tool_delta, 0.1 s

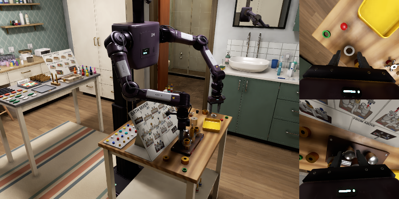R 184 748 1175, 0 100 0, 16 0 99, 45. L 485 772 1555, 0 100 0, -97 0 -22, 53. Base. Camera 814, 0 40 92, 100 1 0

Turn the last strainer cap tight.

R500500500501499443500 B500500500
